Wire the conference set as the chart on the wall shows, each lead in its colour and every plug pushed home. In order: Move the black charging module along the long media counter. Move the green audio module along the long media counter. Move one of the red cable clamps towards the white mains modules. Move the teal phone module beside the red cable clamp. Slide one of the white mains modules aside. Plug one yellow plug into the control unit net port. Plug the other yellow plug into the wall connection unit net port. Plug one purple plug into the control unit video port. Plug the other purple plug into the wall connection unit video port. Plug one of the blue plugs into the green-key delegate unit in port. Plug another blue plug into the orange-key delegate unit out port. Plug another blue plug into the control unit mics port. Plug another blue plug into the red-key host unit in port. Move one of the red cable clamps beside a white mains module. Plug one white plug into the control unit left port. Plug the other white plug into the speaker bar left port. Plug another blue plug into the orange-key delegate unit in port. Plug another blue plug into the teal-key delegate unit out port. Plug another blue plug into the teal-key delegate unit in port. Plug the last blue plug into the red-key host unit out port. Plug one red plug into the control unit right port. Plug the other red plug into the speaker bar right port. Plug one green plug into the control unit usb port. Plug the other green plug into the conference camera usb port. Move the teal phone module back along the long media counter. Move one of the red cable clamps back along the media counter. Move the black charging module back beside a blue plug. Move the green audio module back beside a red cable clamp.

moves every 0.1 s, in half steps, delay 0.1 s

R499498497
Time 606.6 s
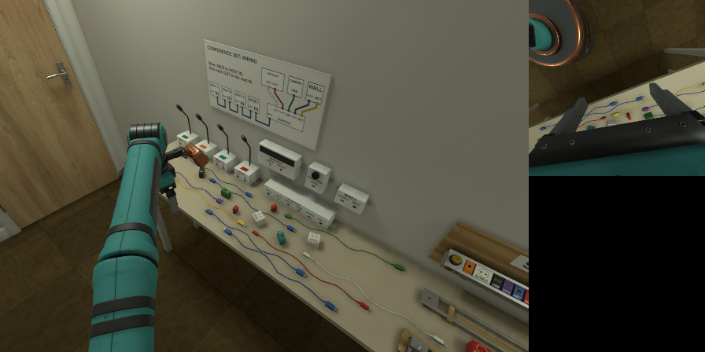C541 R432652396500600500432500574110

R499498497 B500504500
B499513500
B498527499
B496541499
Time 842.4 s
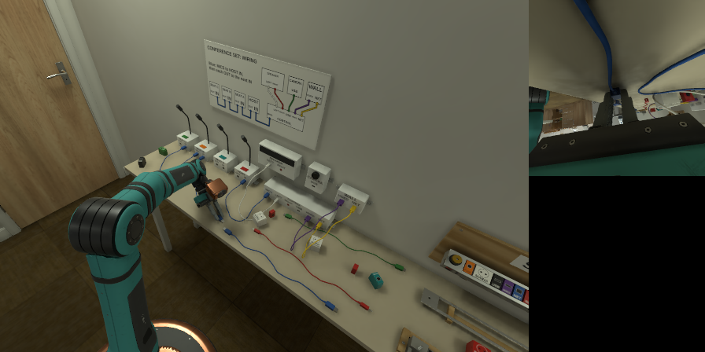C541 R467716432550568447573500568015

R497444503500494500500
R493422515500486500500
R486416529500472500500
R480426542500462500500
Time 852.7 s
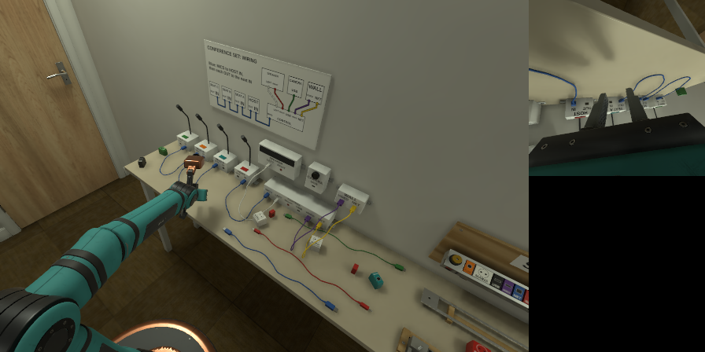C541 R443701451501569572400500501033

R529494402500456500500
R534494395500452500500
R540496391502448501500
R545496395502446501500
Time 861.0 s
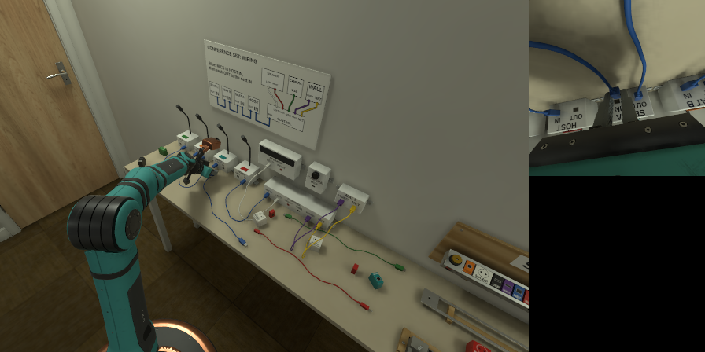C541 R451711504544568559420500560015

hold
R501496496
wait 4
R503496499
R506496502
R509494505
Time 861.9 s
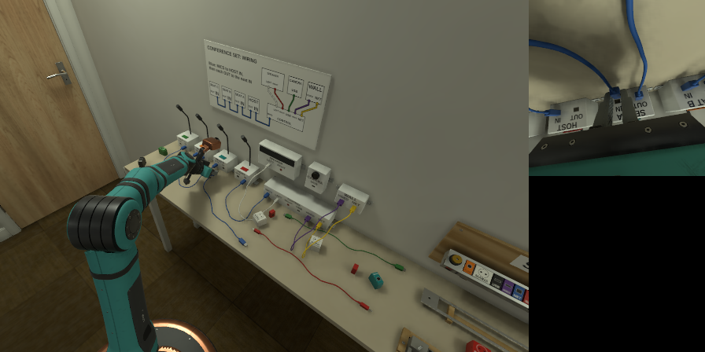C541 R451711503544568559420500560015

R511494506497502501500
R511494506
R513494506
R513494506
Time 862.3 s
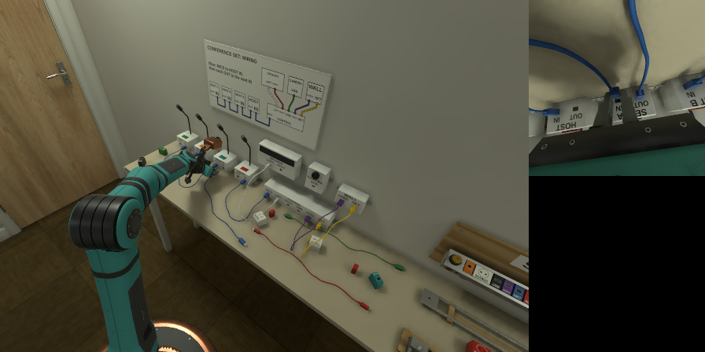C541 R453711505544569558420500560015

R513494506
R512494508
R512496508498500499500
R512496508
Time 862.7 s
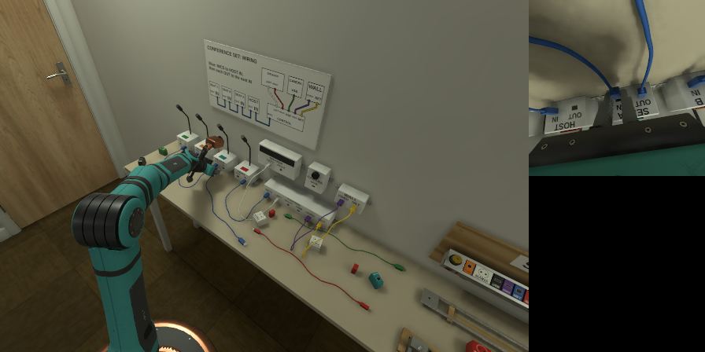C541 R455711506544569557420500561015

R512496508
R510496507
R510496509
R510496509
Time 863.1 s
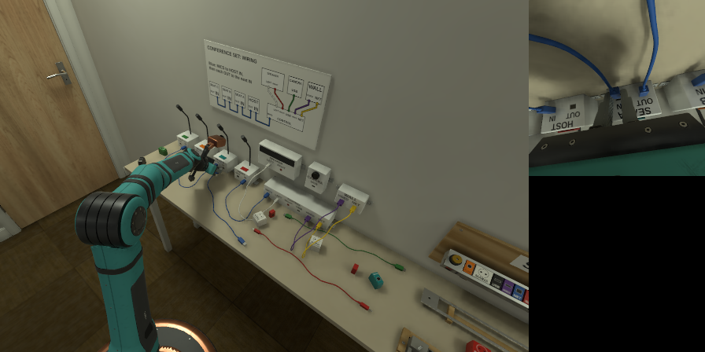C541 R456711507544570557420501561015

R510496509
R510496509
R510496509
R510496509
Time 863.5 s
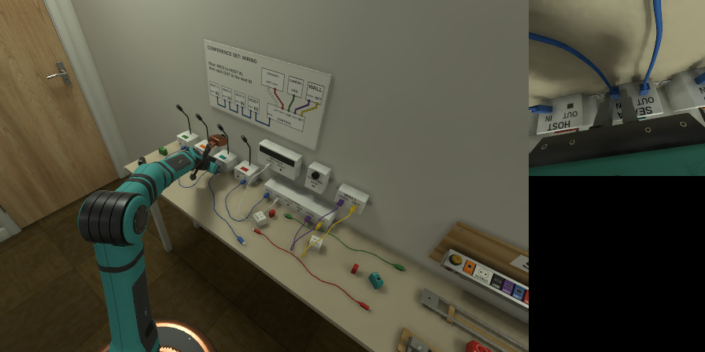C541 R458711509544570557420501561015

R511496512
R511496512
R513496513502500501500
R511496512
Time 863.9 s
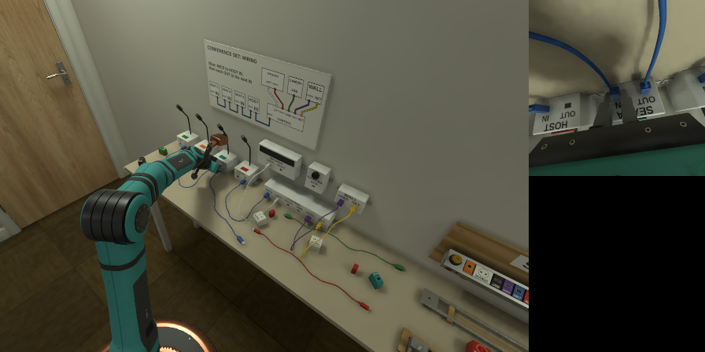C541 R459711511544570556421501561015

hold
R508496509
R505496504
R503496503
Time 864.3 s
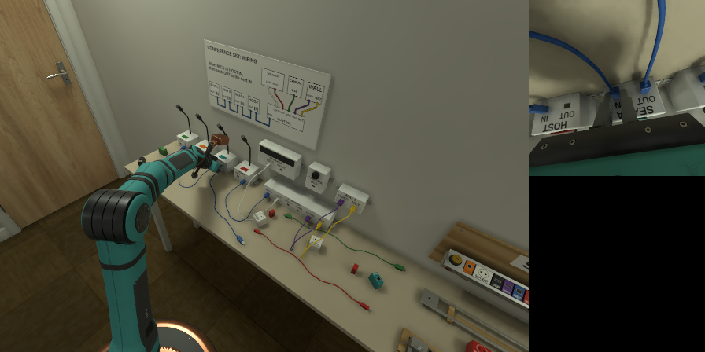C541 R459711511543571555421500561015

hold
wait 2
R505496504
R508496507
R510496509
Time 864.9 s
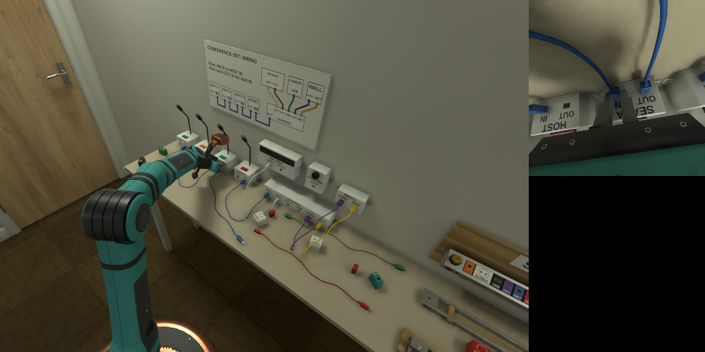C541 R459711511543570556421500561015

R511496510
R510496509
hold
R506496506
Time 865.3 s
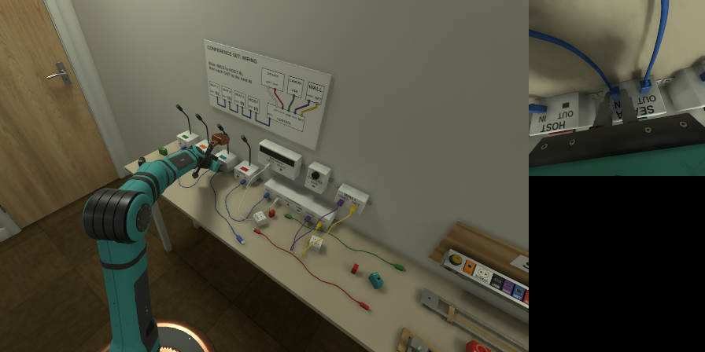C541 R460711512543571556421501561015

R505496504
hold
hold
R501496498500500500500
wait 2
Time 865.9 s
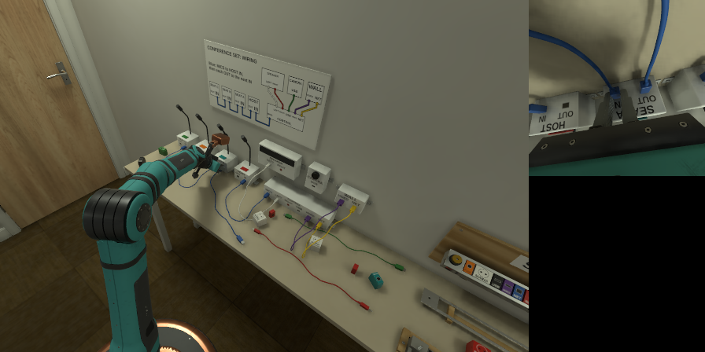C541 R460711512543571556420501561015

R501496498
hold
R499496497
hold
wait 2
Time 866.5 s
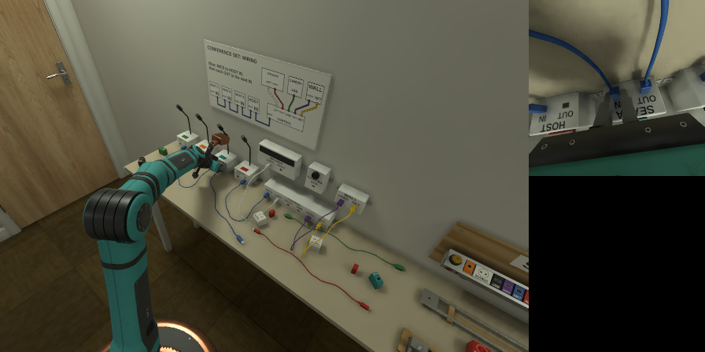C541 R460711512543571556421501561015

R501496498500500500515
hold
hold
hold
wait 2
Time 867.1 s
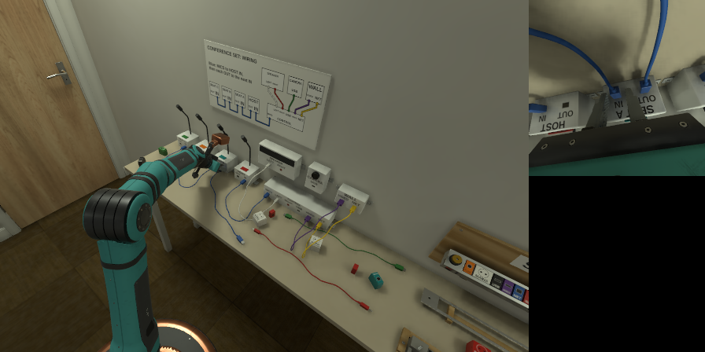C541 R460711512543571556421501561030

R497494495
R494484487503500499500
R485472476503502499500
R467460452503504499500
R449456429503508499500
R432464404502516501500
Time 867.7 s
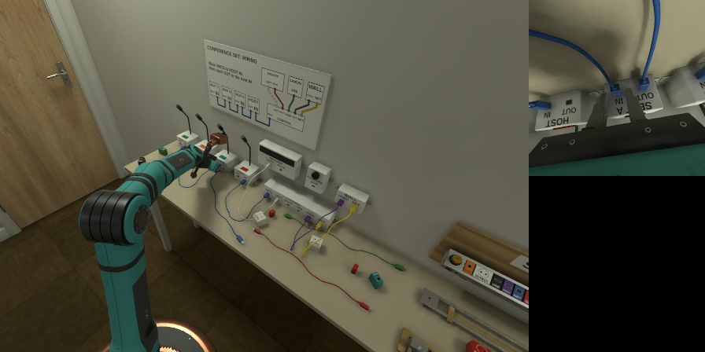C541 R458708509544570556421501561030

R421476388500522500500
R415488380500526500500
R412494375500526500505
R411498372500528500500
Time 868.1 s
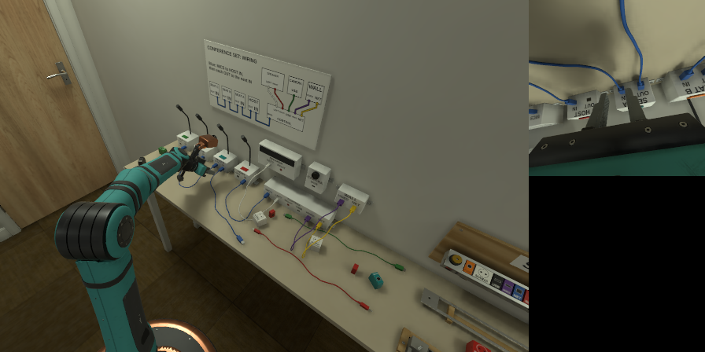C541 R445704492550570552428500570030

R412500370500528500500
R412500370500530500500
R418500369500532500500
R436498368500538500500
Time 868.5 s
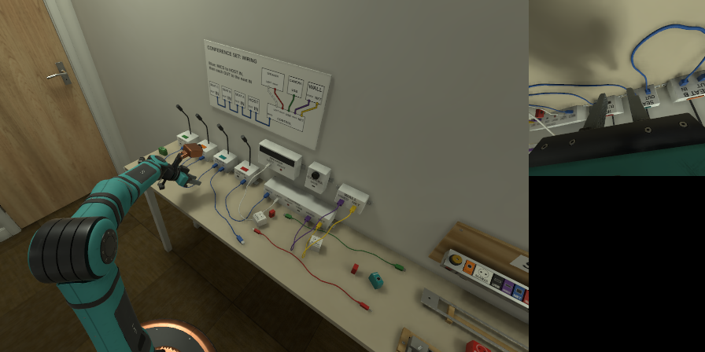C541 R434704475556569545437500578035

R463498368498544499500
R498498377498548499500
R529498392498552499500
R558498405500554500500
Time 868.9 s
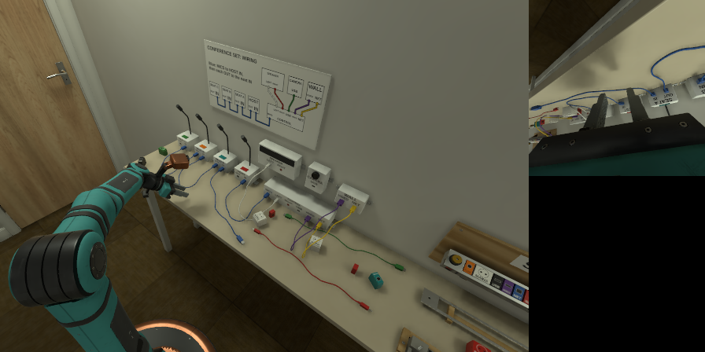C541 R426704456564569533455499589035

R577498418500554500500
R591498426500554500500
R598498431498554499500
R601498434498554499500
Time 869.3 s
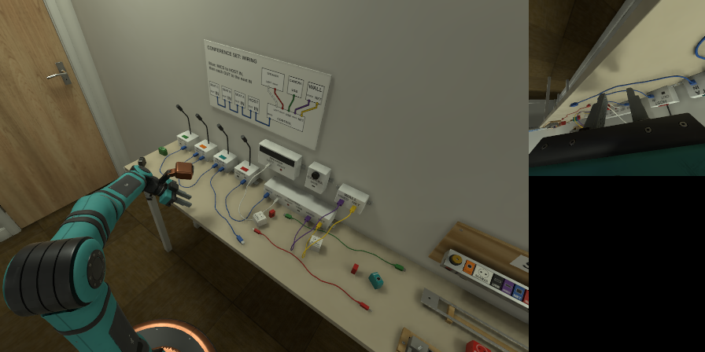C541 R436704443571569515480499598035

R601496434498554499500
R601496434500554500500
R601496436500554500500
R601496436499554497500
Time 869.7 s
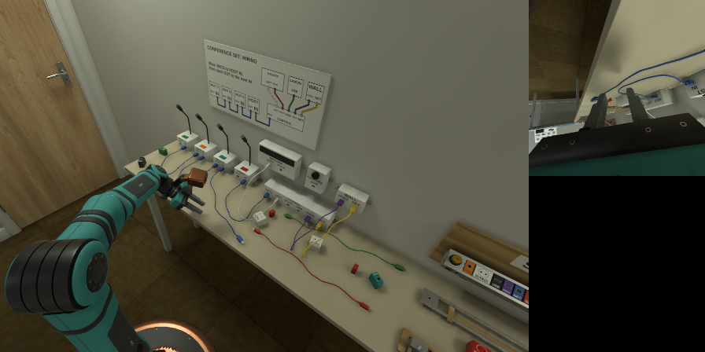C541 R451704433572569495508499600035

R599496435499554497500
R599496435499554497500
R599496435498554499500
R598496437498552499500
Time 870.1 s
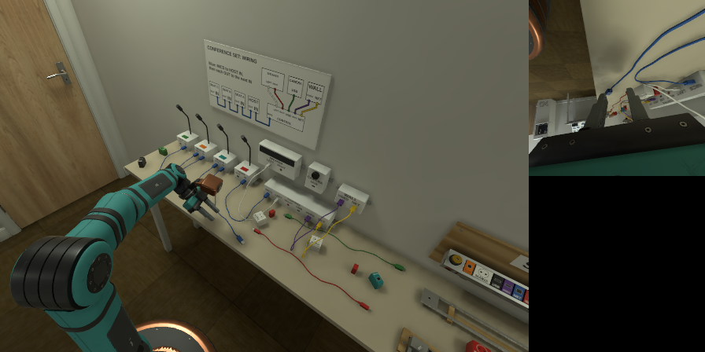C541 R466704424568569475535499594035

R596498438498552499500
R586502444499546497500
R572506452499540497500
R551510466500530500500
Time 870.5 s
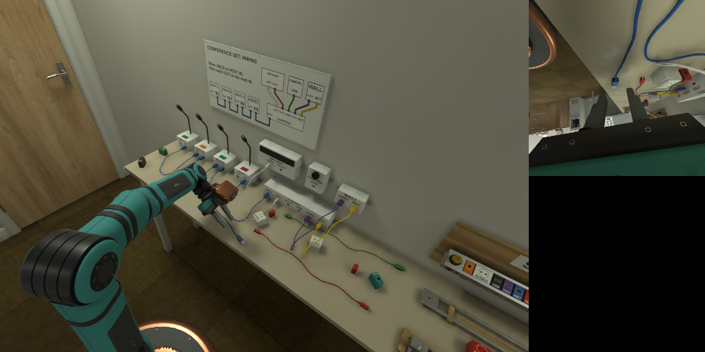C541 R480703415559569458559499581035

R535512478
R519510487500510500500
R511508491
hold
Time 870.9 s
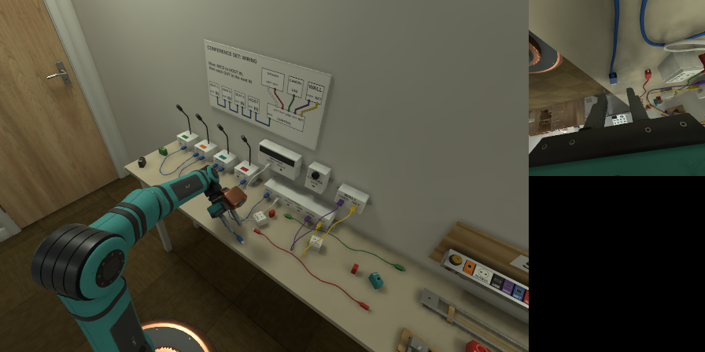C541 R487705411553569451569499573035

R503502497500502500500
hold
hold
hold
